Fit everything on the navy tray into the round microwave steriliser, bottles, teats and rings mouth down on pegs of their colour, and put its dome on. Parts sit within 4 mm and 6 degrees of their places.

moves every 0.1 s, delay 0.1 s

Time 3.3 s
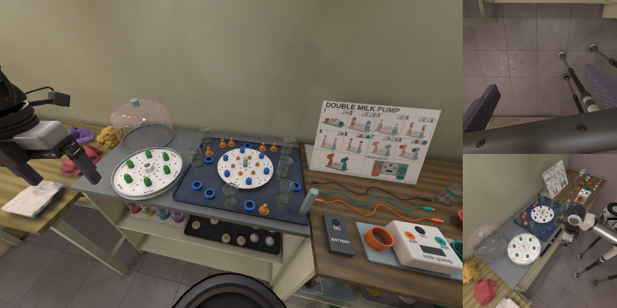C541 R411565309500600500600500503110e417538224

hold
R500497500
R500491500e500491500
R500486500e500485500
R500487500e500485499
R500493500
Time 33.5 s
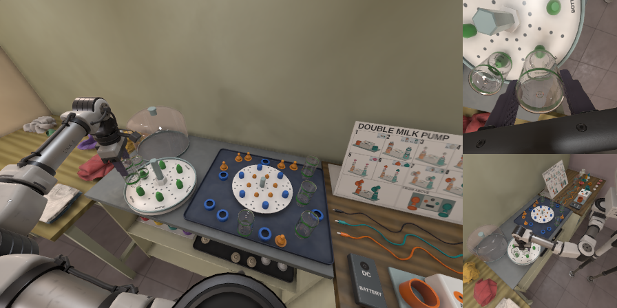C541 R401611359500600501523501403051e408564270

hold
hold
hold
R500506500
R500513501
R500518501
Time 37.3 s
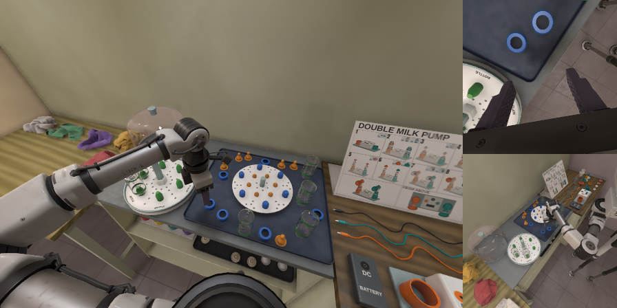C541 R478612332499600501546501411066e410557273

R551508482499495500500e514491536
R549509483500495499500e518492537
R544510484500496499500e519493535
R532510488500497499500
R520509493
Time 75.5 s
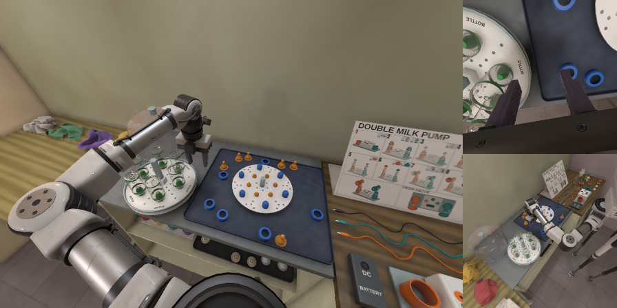C541 R469612369500600501595501469048e419568296

R550508500500518499493e517503525
R549509500499517499493e519505526
R549510500500517500500e522504527
R549511500500517500500e524504527
R549511500500518500500e526505527
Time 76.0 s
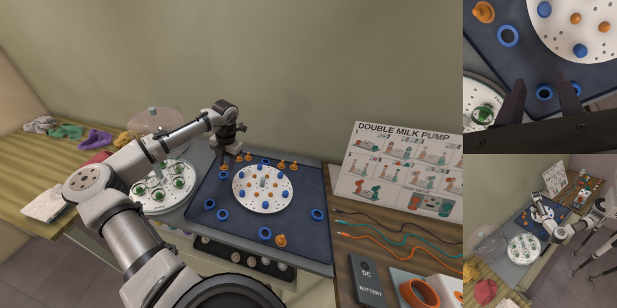C541 R496617369500600500580500440037e430569311

R549512500500518500500e527507526
R549514500500517499500e529507525
R546515500500516499500e528506522
R541516500500514500500
R529514500500510500500
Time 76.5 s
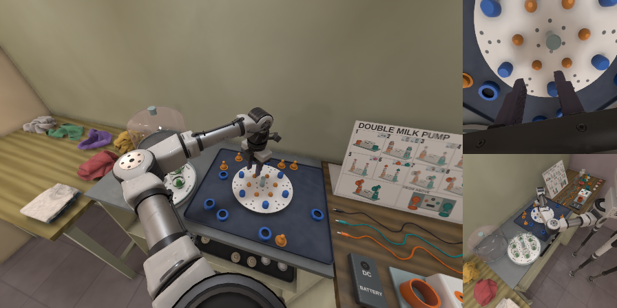C541 R522624369500600500557500418037e446573324

R517511500500506500500
R507506500501503499500
hold
R500500500500500500500
hold
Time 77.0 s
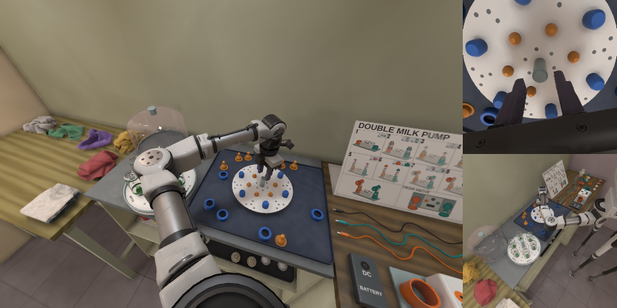C541 R529628369501600501550500413037e449575326

R500501500
R500507500
R500516500500501500500
R500525500e499511499
R500530500e499511499
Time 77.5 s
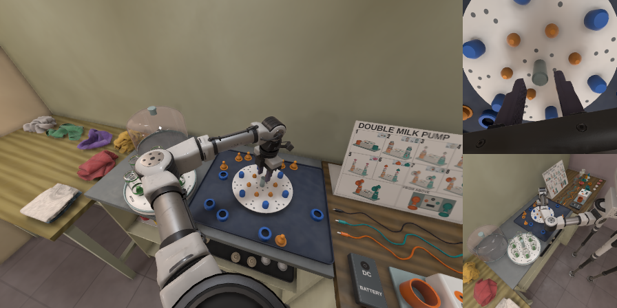C541 R529633369500600500549500413037e449578326

R500527499
R500520500
R500509500
R500503500
hold
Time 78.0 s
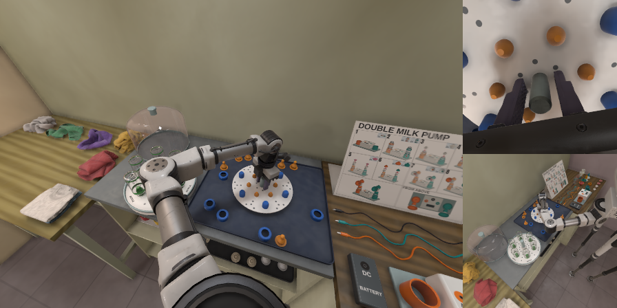C541 R529643369500600500549500413037e449582326

R500500500500500500463
hold
hold
hold
hold
hold
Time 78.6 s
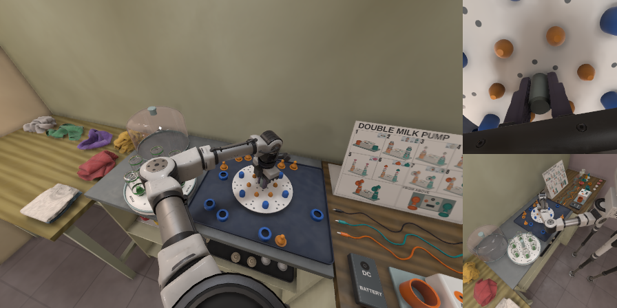C541 R529643369500600500549500413021e449582326

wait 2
R499492500
R497482500
R488470501500501500500
R477462502500502500500
R465461502500503500500e476478484
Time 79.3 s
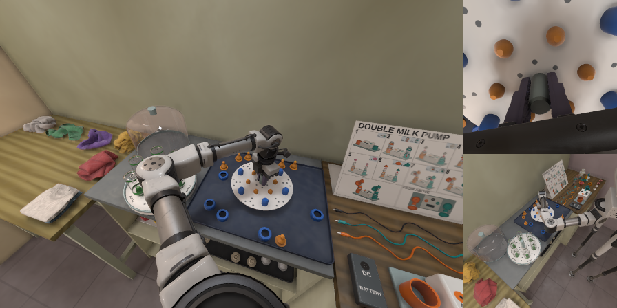C541 R524632369500600500548500412021e445577324

R458466502500503500500e473480480
R453470503500503500500e473486478
R451474503500503500500e473490476
R449477503500504500500e474491475
R448479503500504500500e477490475
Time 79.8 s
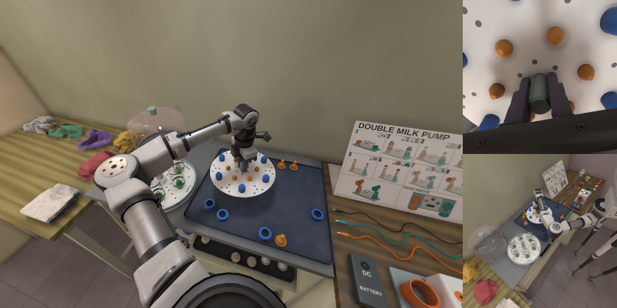C541 R501617370500600501542500409021e430570311

R448481504500503500500
R448482504500503500500
R447483503500504501500e483494477
R446485503500504501500e485484476
R446486503500504500500e487477475
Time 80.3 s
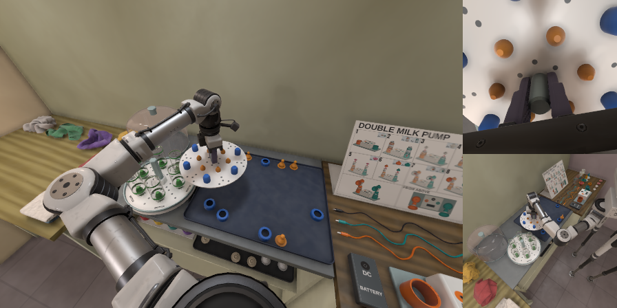C541 R469607372500600501535500406021e420565298

R446487503500504500500e489485478
R445489504500503501500e491495483
R445490504500503501500e493499487
R445492504500504500500e494498487
R446493503500504500500e496497491
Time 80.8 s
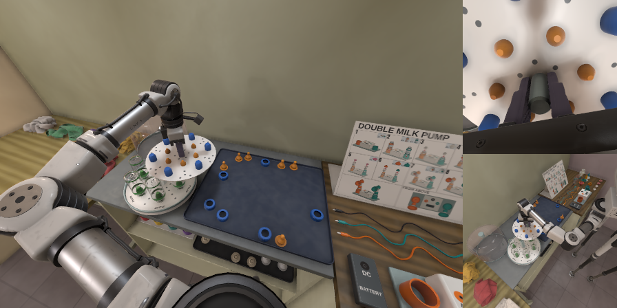C541 R439601374500600500528500404021e415561288

R447495503500504501500e497499493
R452499503500503501500e498501495
R465504502500502500500e499501499
R479507501
R491505501
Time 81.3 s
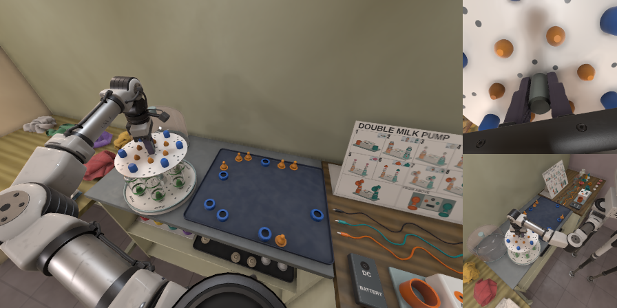C541 R418601375501600500523500403021e415561286

hold
hold
hold
hold
R500499500500501500500
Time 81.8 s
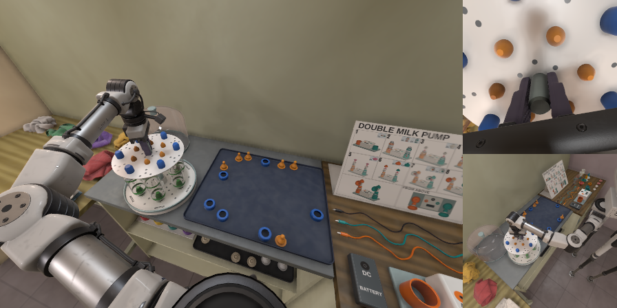C541 R417602375500600500523500403021e415562287

R500502500
R501507499
R501511499
R501512500
R500512500
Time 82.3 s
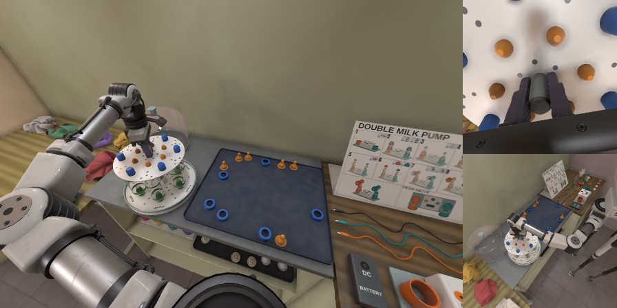C541 R417606375500600500522500403021e414564286

R500512500
R500512500
R500511500
R500508500
hold
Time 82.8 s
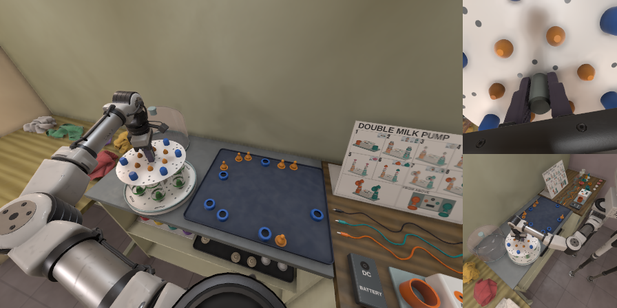C541 R417611376500600501522501403021e413567286

R500507500
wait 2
R500503500
R500501500499500499510
R500500500
hold
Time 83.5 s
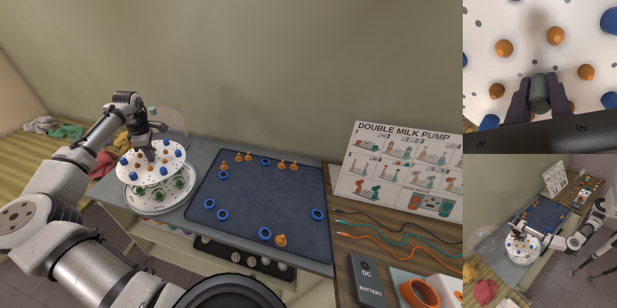C541 R417610375501600500522500403021e413567286

hold
hold
hold
hold
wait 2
R500493500e501492500
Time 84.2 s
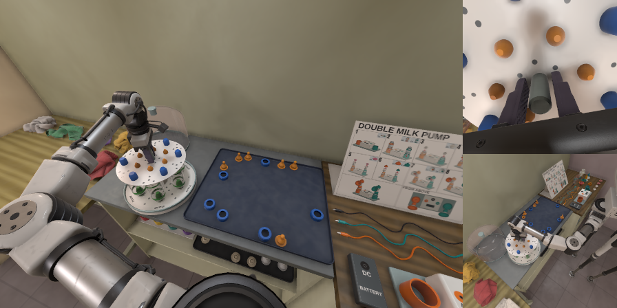C541 R417611375501600500522500403031e413567286

R500483500501500501500
R501471500
R504462501500499500500
R517465507500496500500
R531475512500493500511e512478516
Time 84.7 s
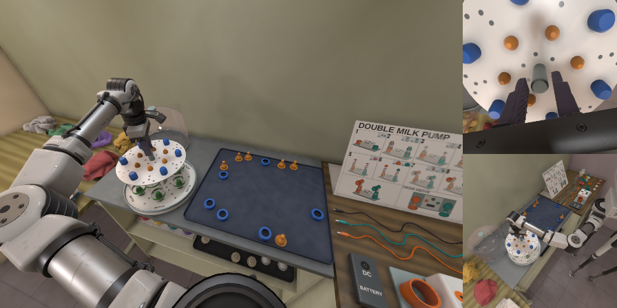C541 R420595376500600501525501403031e416559288

R541492516500491500500e513483518
R545505518500490500500e513495521
R545516518500490500500e512505522
R544520517500491500500e512508522
R543523516500491500500e513509522
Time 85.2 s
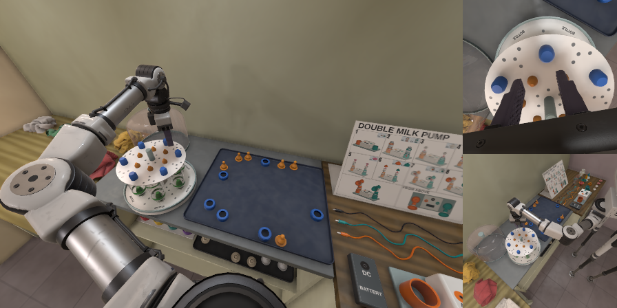C541 R441597385500600501540501408042e423557299

R543525516500491499500e514510522
R541527517500491499500e515513522
R540528516500491500500e516513521
R539530515500491500500e517514521
R538531515500492500500e518514520
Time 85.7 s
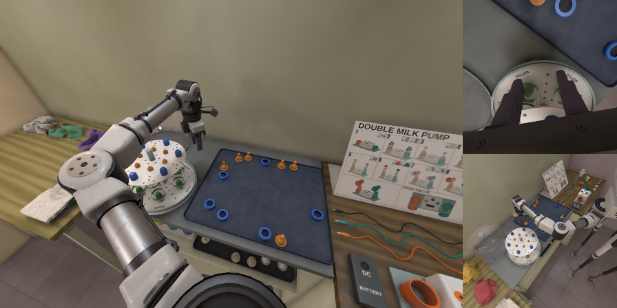C541 R464611393500600500555500417042e431563311

R537533515501492500500e519514520
R536534514501492500500
R531534512500493500500
R526533510500495500500
R517527506500497500500
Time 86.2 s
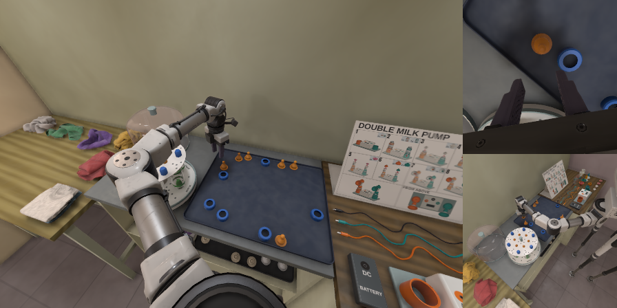C541 R484631402500600500567500426042e442572321

R508518503
R502509501
R501502500501500500500
R500500500
hold
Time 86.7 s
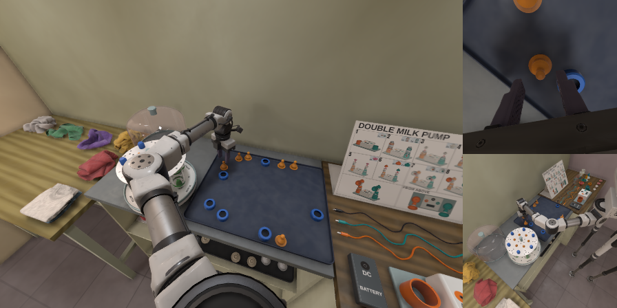C541 R486636402500600501568500427042e443575322

R500501500
R500506499e499500500
R501512499e500502500
R501520500e501509500
R501526500500500500497e501513500
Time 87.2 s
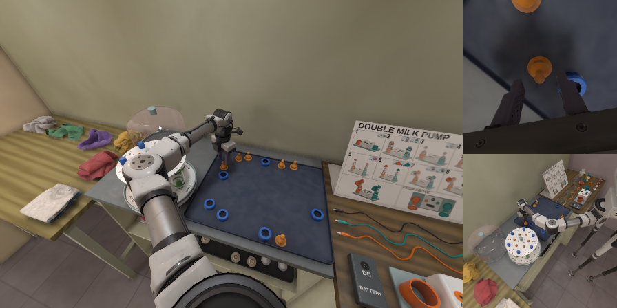C541 R487642402500600501568500427042e443577323

R500524500
R500516500
R500507500500500500497
hold
R500500500500500500497
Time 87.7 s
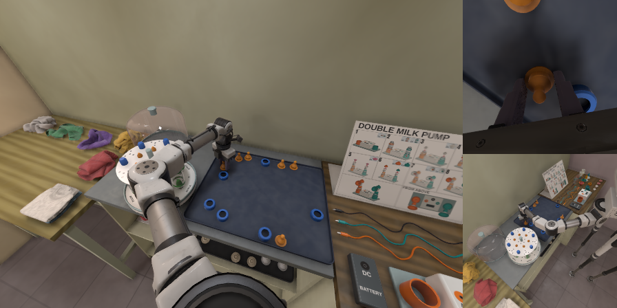C541 R487649402500600500568500427033e444581323

hold
R500500500500500500497
hold
R500500500500500500497
hold
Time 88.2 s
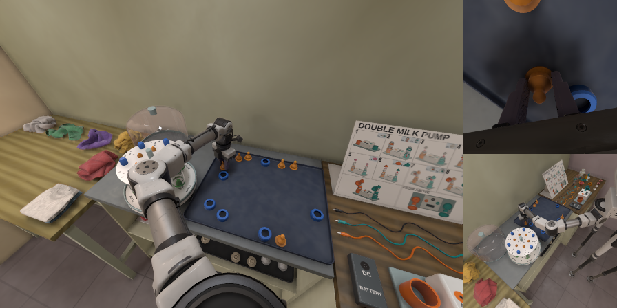C541 R487649402500600500568500427027e444581323

R500500500500500500497
hold
R500499500
R500493500500500500497
R499483500
R495470499
R491460498500500500497e493477495
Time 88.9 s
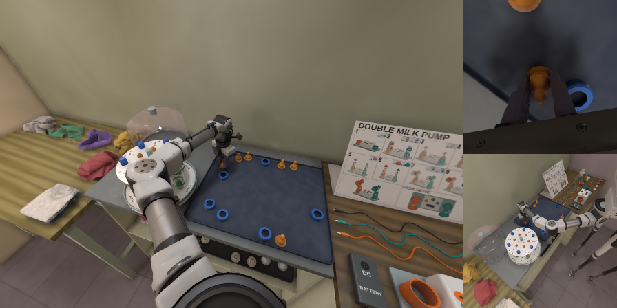C541 R486642402500600501568500427026e443578322

R484455495e490475493
R478453494e488476490
R472456493e486478487
R468459491e484480484
R464462490e484481483
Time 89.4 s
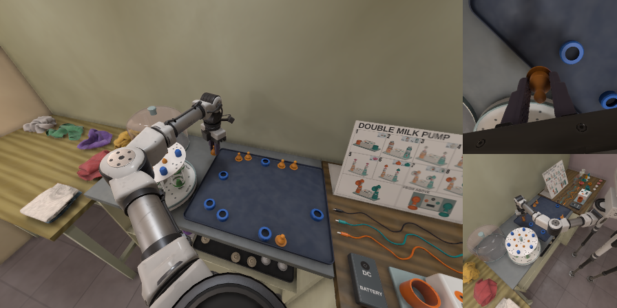C541 R471616398500600501568501427026e436565316

R461465490e484484481
R459469489e485486482
R457471488e485486480
R455474488e486488480
R454476488e488490483
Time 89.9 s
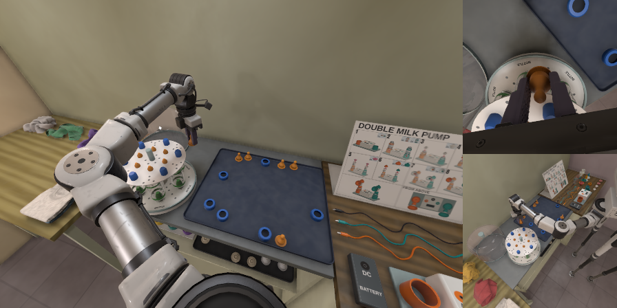C541 R448599392500600501568501427026e427557305

R453479487e489491484
R452482487e489493482
R451486486e490494484
R450490487e491496485
R449496487e492499487
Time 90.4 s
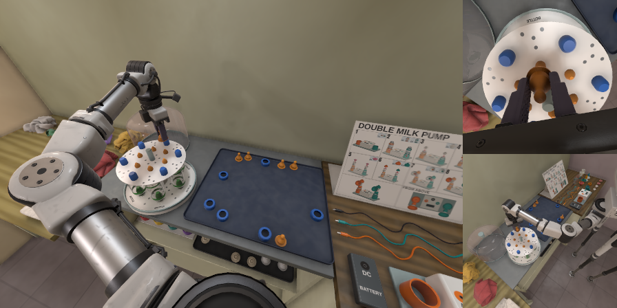C541 R424592385500600501568501427026e422554296

R451503487e492503488
R458515488e491509490
R467524491e492511491
R481525495500500500500
R493519498
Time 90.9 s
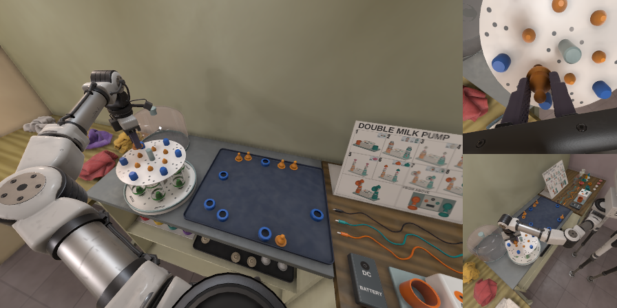C541 R404600379500600500568500427026e418558291

R499511500
hold
hold
hold
R501504501
R501510501
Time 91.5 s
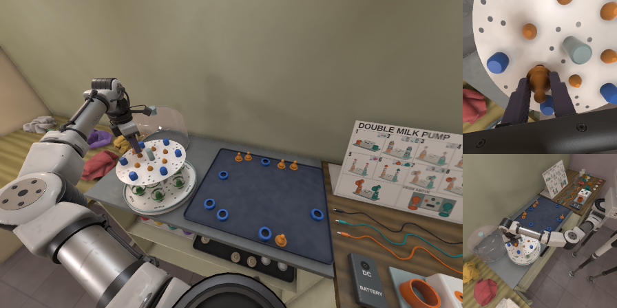C541 R404603380500600501568501427026e417560291

R500514501
R500514500
R500511500
R500508500500500500513
hold
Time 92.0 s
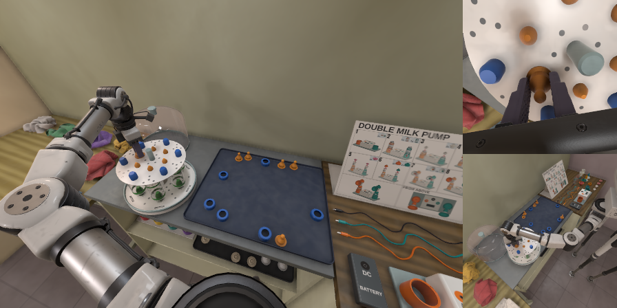C541 R404609380500600500568500427026e416563291

hold
R500500500
hold
hold
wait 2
R500492500
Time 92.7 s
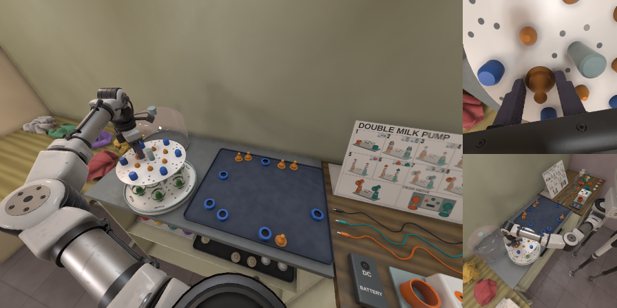C541 R404610380500600501568500427039e416563291

R500483500
R502470501e505482503
R507462503e508478506
R523468508e509484510
R539483514e510491513
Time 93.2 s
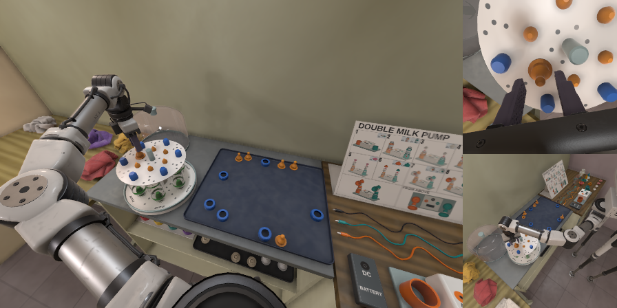C541 R408595381500600501568500427039e419556293

R548496518e511495516
R550505518e511500517
R549510518e511505517
R549513518e512506518
R548515518e514506520
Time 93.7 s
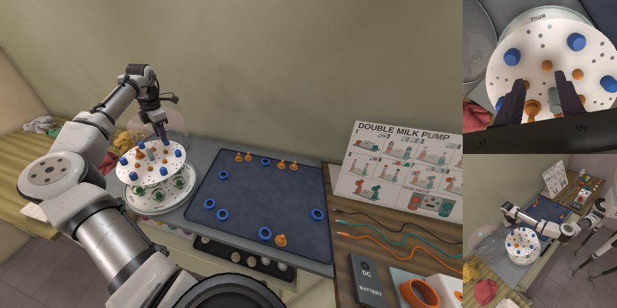C541 R432597390500600500568500427039e425556303

R548517518500500500504e516507521
R548518518e518508523
R547519518e519509522
R546520517e520509521
R546520517e522510521
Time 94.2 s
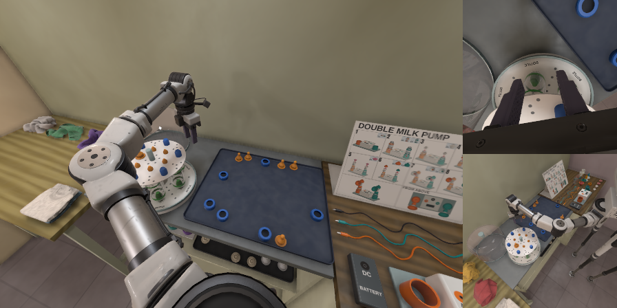C541 R458606400500600500568500427043e435561315

R546521517e524511521
R546523517e527510522
R545523517
R544524516
R544526516
